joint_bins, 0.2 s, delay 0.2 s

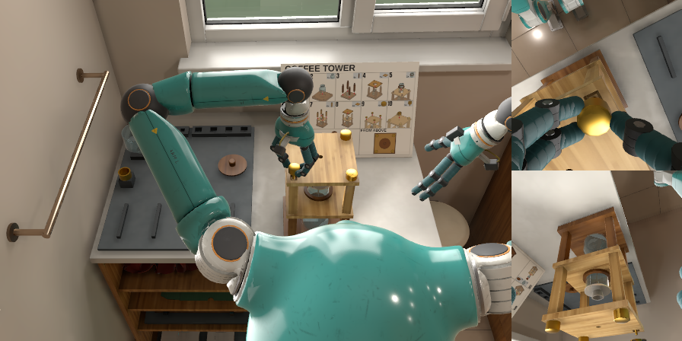R joints 61 86 -22 131 -61 76 79, 328 -171 1133, 14 53 -84, -97 24 0, 126, tips 0 -75 146, 12 74 147, -12 74 147. L joints 114 66 -73 123 -62 90 148, 323 127 1125, 2 -1 -100, 42 91 0, 19, tips 0 18 145, 12 -18 147, -12 -17 146. Torso joints 485. Base. Camera -471 96 1971, 67 10 -74, 11 -99 -4

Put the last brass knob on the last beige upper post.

128 128 128 128 128 128 128 255 128 128 128 128 128 128 128 128 128 126 128 127 130 125 126 129 7 128 128 128 128 128 128 128 128 128 128 128 128 128
